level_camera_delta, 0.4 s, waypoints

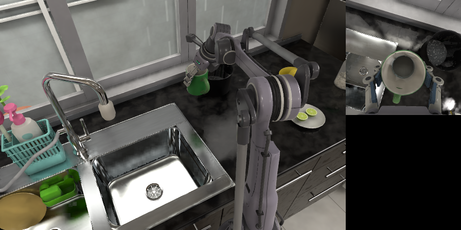R 50 574 754, -27 90 33, 76 -1 65, 77. Camera 1616, -4 71 70, 100 6 0

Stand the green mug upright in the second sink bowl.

R426528402500443501490
